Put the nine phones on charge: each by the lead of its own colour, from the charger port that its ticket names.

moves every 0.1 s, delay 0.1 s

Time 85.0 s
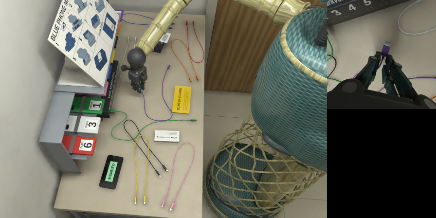C559 R467835486497600501555500584015e546727562

R501502502500471500500
R494504503500475500500
R486509503500482501500
R478512501500488501500
R473512500
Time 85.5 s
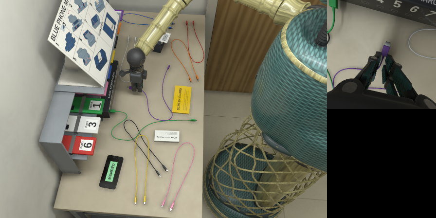C559 R464837487496600500512501599015e547728562

R472510500500498500500
R477507500
R484503500
R491501501
hold
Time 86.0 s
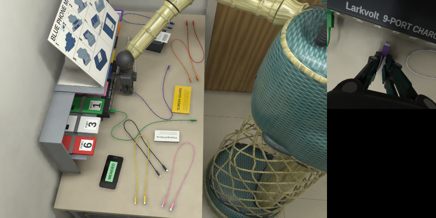C559 R452842487497600500508501600015e541733554

hold
R500499500
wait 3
R498499500
R496499501501500500500
R494499502
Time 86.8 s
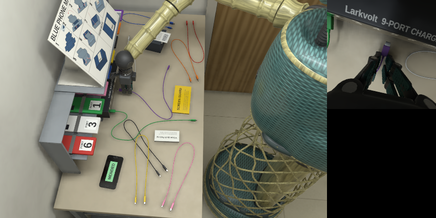C559 R452841487496600500509501600015e541733554

R493499502
R495499501500500499500
R497500501
R498500500
hold
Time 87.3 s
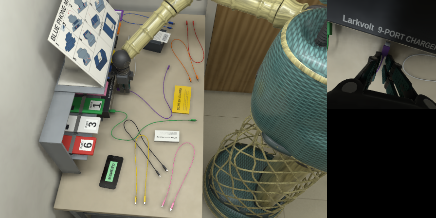C559 R449841488497600500509500600015e540734552

hold
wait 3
R501500501
hold
hold
hold
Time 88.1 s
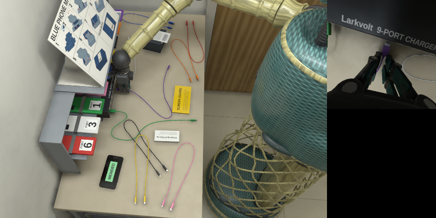C559 R449841489497600501509500600015e540734552

R499499500
R496499500
R495500500
R494500500
R494500500500500501500
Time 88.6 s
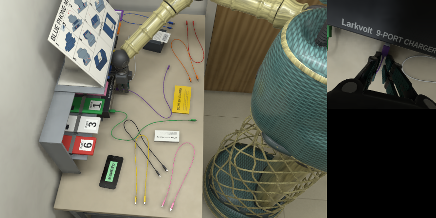C559 R448841489498600500509500600015e539734551

R495500500500500503500
R495500501501500504500
R495500501501500505500
R494499501500500505500
R494498501500500505500
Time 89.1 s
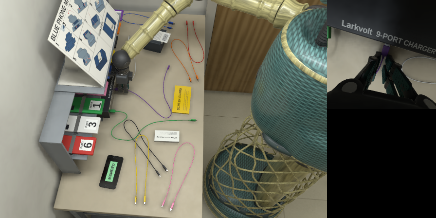C559 R447842489494600501509499600015e539734551

R493498501
hold
R493497500500500503500
hold
hold
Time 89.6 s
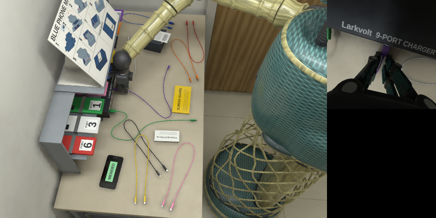C559 R447842489492600501509500600015e540734552

R493497501
hold
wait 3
R494497500
R493497500
hold
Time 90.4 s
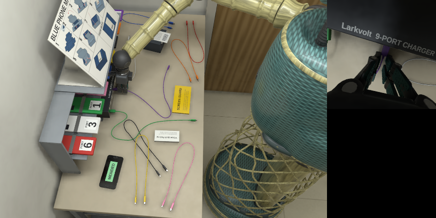C559 R446842489492600501508500600015e540734552

hold
R493497501
R492497501
R492497501501500504500
hold
R492497501500500503500
hold
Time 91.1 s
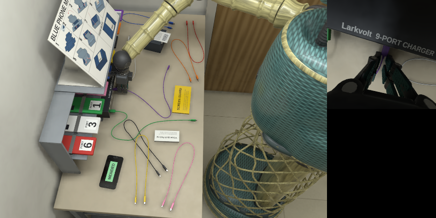C559 R446842489491600501508499600015e539734552

hold
R500500500500500502500
R501499500500500503500
R502498499
hold
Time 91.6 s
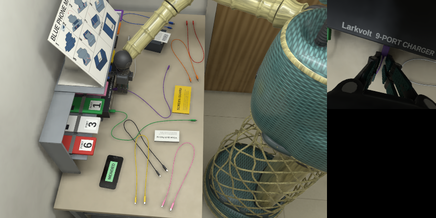C559 R446842489489599501508500600015e540733553

hold
hold
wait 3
R501499500500500500500
hold
hold
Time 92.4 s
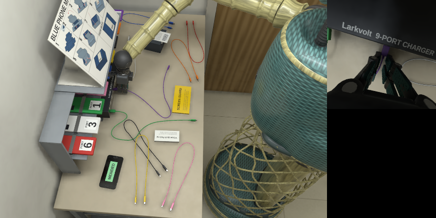C559 R446842489489599501508500600015e540733553

hold
R500500500
hold
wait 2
R500500500500500500510
R500500500500500500508
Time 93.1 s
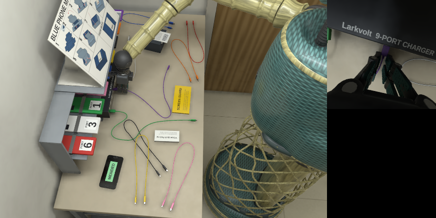C559 R446842489489599501508500600015e540733553

hold
hold
R501499499
R502498499
R504496500
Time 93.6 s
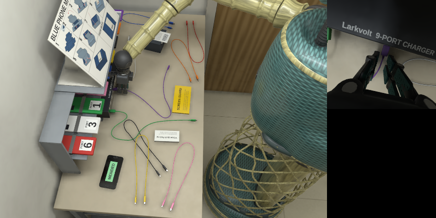C559 R446842489489599501508500600023e540733553

R508495499500500501500
R513493498
R521490498
R527488498
R530487497
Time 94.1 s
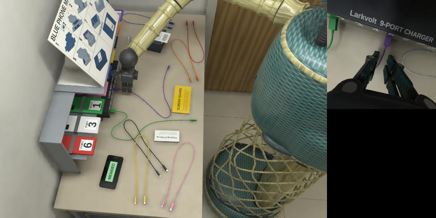C559 R454838488488599501508500600023e543729557

R529489498
R522491498
R513494498
R506498499
hold
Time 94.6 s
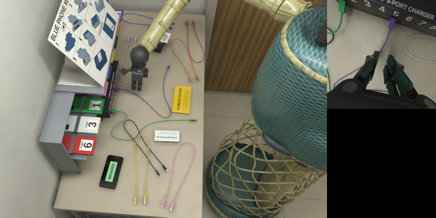C559 R465833487488599501508500600023e548723564

hold
hold
R500499500500501500500
R501499503500502500500
R503497510499504500500
R505495517499507500500e509491510
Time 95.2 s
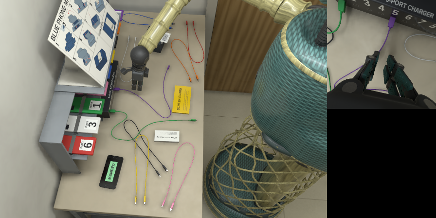C559 R466833488488599501510500600023e548723564

R506494523498509500500e512487513
R508492528497511500500e516483516
R511491533496514500500e521481520
R513488537495517500500e525478522
R515486541494519500500e529477524
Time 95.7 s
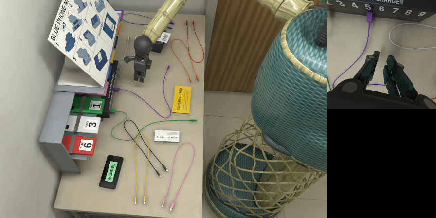C559 R470830501488599499528505596023e556715572

R518485542494520500500e533477525
R519483543493522500500e536476525
R521482542492523500500e538477524
R523482542491524501500e541476523
R524482539491524501500e543479522
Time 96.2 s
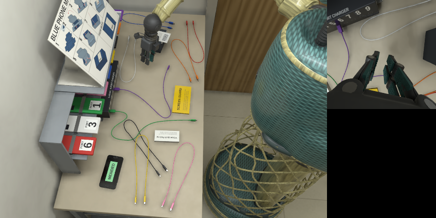C559 R479821524485598491563516576023e575702586

R524481536490524501500e544481520
R524482532490524501500e544483518
R523483528489523501500e541486515
R521484525489522501500e539489513
R520486522490520501500e539491512
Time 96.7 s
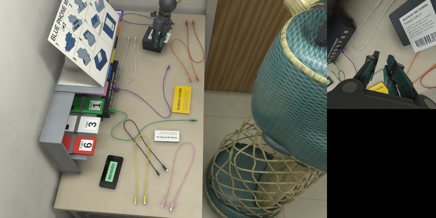C559 R492811544476595481589529536023e599692597

R518487518491518500500e533493509
R515489514491516500500e530495508
R513491511492513501500e526497506
R510493508494510501500e522498505
R507494506496508500500e515499503
